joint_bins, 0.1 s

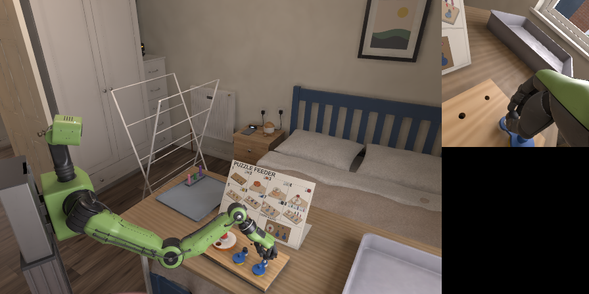R joints 51 32 68 -89 32, 641 -494 78, 3 -3 -100, 62 -78 4, 12, tips 15 34 124, 24 61 125, 7 62 125, -10 42 56. Torso joints 576. Base. Camera 32 -1176 995, 47 77 -44, 85 -53 -2

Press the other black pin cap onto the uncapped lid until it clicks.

129 128 126 127 127 0 128 128 128 128 128 128 128 128 128 128 128 128 128 128 128 128
